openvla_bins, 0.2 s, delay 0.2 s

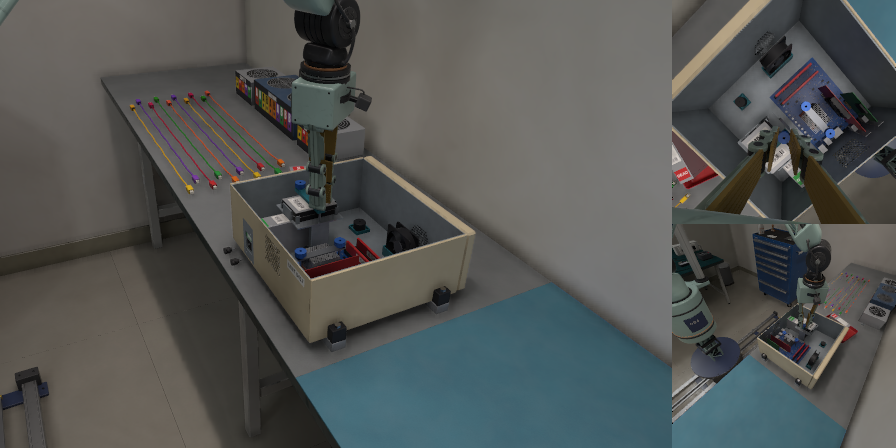R -30 -58 1144, -5 85 52, -36 47 -81, 21. Base. Camera 1512, 5 -85 -52

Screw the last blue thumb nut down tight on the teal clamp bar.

129 128 128 125 181 159 20 128 128 128
